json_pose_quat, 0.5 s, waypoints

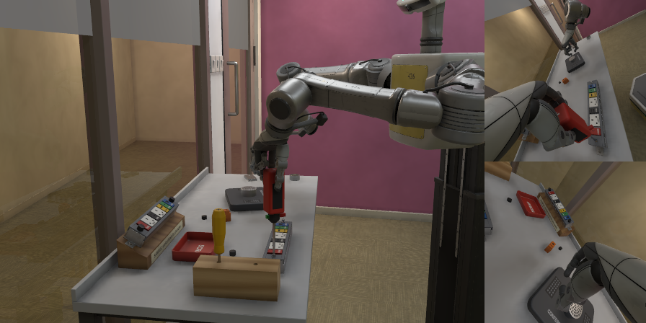R 537 -200 933, 2 -13 -99, 98 19 0, 8, tips 17 33 122, 19 68 124, 7 47 80, -11 43 71. L 616 285 1030, 1 0 -100, -19 98 0, 36, tips 14 -23 134, 25 -76 135, 7 -76 136, -11 -47 60. Base. Camera 879 1396 1325, -16 -96 -21, -99 17 -2
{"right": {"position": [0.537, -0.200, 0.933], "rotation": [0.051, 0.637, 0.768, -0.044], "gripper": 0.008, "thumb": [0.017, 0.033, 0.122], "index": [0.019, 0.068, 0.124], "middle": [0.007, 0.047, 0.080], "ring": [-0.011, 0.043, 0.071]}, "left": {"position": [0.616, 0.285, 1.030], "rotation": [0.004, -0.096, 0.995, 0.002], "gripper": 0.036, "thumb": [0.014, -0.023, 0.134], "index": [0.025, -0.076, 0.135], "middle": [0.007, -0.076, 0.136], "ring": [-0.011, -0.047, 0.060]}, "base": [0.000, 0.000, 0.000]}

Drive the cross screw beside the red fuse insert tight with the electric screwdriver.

{"right": {"index": [0.018, 0.068, 0.123]}, "left": {"position": [0.616, 0.285, 1.027], "rotation": [0.003, -0.096, 0.995, 0.002], "gripper": 0.021, "thumb": [0.014, -0.053, 0.126], "index": [0.024, -0.061, 0.131], "middle": [0.006, -0.061, 0.131], "ring": [-0.011, -0.046, 0.060]}}
